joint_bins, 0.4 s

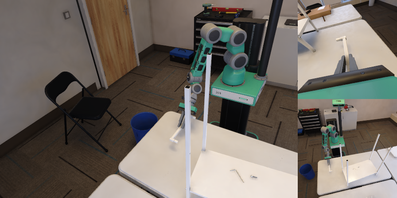R joints 44 10 51 107 -35 -24 -48, 500 -170 79, 77 0 -64, 0 -100 0, 14. Torso joints 541. Camera 1398 333 1050, -63 -52 -58, -57 82 -11

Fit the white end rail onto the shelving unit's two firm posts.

114 105 116 143 144 134 137 0 128
